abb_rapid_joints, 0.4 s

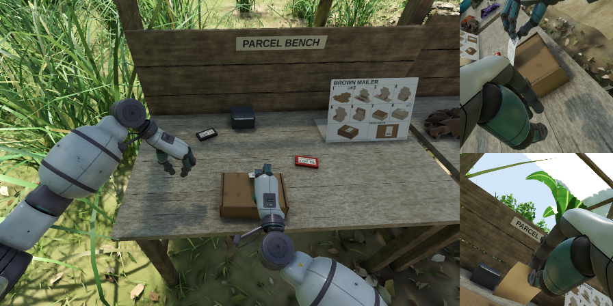R joints 9 34 -45 119 -71 -54 90, 579 -103 174, 86 -3 -50, 50 -2 86, 0, tips 21 49 152, 29 63 154, 6 67 154. L joints 41 38 -31 98 78 -88 -55, 606 181 170, 1 4 -100, 1 100 4, 17, tips 21 -39 153, 30 -77 155, 6 -77 155. Torso joints 564. Base. Head 0 46. Camera 114 0 766, 70 0 -72, 0 -100 0
T_ROB_R: MoveAbsJ [9.5,33.5,-45.3,118.9,-71.0,-53.7,89.5], vmax, fine, tool0;
T_ROB_R: g_MoveTo 0.0;
T_ROB_R: Set_thumb [21.5,49.0,152.1];
T_ROB_R: Set_index [29.4,63.5,153.6];
T_ROB_R: Set_middle [5.8,67.4,153.9];
T_ROB_L: MoveAbsJ [41.2,37.5,-31.3,98.4,78.2,-88.0,-55.5], vmax, fine, tool0;
T_ROB_L: g_MoveTo 17.4;
T_ROB_L: Set_thumb [21.5,-38.9,153.4];
T_ROB_L: Set_index [29.8,-76.8,154.8];
T_ROB_L: Set_middle [5.8,-76.7,154.5];
Set_torso [564.3];
Set_base [0.0,0.0,0.0];
Set_head [0.0,45.8];

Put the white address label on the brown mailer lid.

T_ROB_R: MoveAbsJ [9.1,33.4,-45.3,118.0,-72.1,-53.5,90.7], vmax, fine, tool0;
T_ROB_R: Set_thumb [23.5,60.4,148.5];
T_ROB_R: Set_index [28.9,51.8,148.4];
T_ROB_R: Set_middle [6.1,63.9,152.2];
T_ROB_L: MoveAbsJ [41.8,35.8,-32.5,98.4,76.9,-87.8,-54.1], vmax, fine, tool0;
T_ROB_L: g_MoveTo 17.7;
T_ROB_L: Set_thumb [21.7,-38.9,153.4];
T_ROB_L: Set_index [29.8,-77.2,155.3];
T_ROB_L: Set_middle [5.9,-76.6,154.6];
Set_base [0.1,0.0,0.0];
Set_head [-0.1,45.8];
